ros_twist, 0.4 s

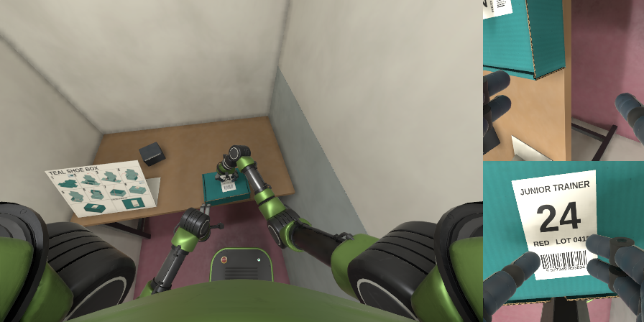R 506 77 131, 0 0 -100, 20 -98 0, 39, tips 0 -29 146, 12 27 147, -12 27 147. L 296 159 157, 57 4 -82, -82 -2 -57, 89, tips 0 54 146, 12 -52 147, -12 -53 147. Base. Head 0 57. Camera 102 1 941, 54 0 -84, 0 -100 0

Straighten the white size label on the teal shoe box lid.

right_twist: {linear: {x: -0.043, y: -0.183, z: 0.098}, angular: {x: 0.00, y: 0.00, z: 0.00}}
right_gripper: {position: 0.080}
right_thumb: {thumb_x: 0.000, thumb_y: -0.031, thumb_z: -0.001}
right_index: {index_x: 0.000, index_y: 0.031, index_z: 0.000}
right_middle: {middle_x: 0.000, middle_y: 0.031, middle_z: -0.001}
left_twist: {linear: {x: 0.056, y: -0.126, z: -0.182}, angular: {x: -0.01, y: -0.08, z: 0.25}}
left_gripper: {position: 0.089}
left_thumb: {thumb_x: 0.000, thumb_y: 0.000, thumb_z: 0.000}
left_index: {index_x: 0.000, index_y: 0.000, index_z: 0.000}
left_middle: {middle_x: 0.000, middle_y: 0.000, middle_z: 0.000}
cmd_vel: {linear: {x: 0.000, y: 0.000}, angular: {z: 0.000}}
head: {pan: 0.00, tilt: 0.00}
